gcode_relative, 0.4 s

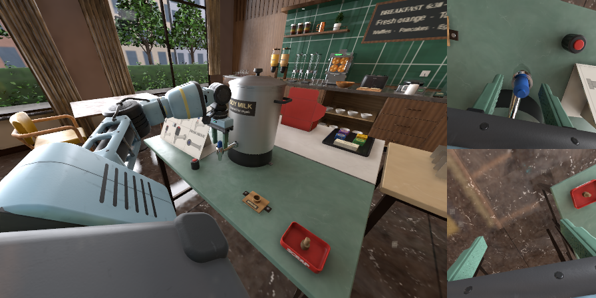R 448 -113 355, 0 0 -100, 0 100 0, 110. L 460 583 161, 0 1 -100, -23 97 1, 54. Camera 184 78 475, 43 74 -51, 86 -50 0

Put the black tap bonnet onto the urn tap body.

T2 G91 G1 X-17.0 Y16.4 Z37.9 A0.0 B-0.1 C10.4 S66.0
